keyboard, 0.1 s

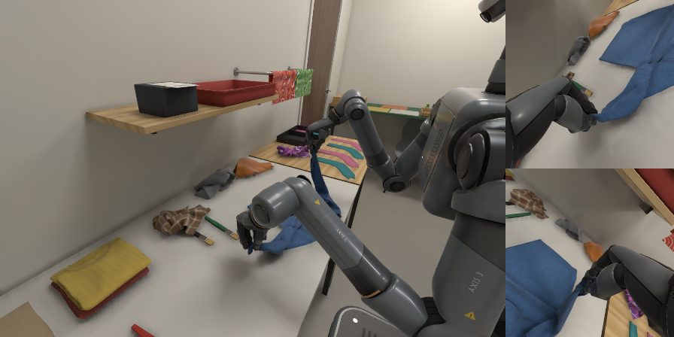R 249 317 845, -1 100 2, -87 -1 49, 0, tips 14 38 124, 24 51 125, 6 51 126, -13 48 121. L 16 457 476, 1 100 -1, 46 -1 -89, 0, tips 14 -36 124, 24 -50 125, 6 -53 126, -13 -47 121. Base. Camera 1317, 1 43 90, 100 -2 0

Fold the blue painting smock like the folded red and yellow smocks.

R> a10 f1 s15 q3 L> a1 w2 e1
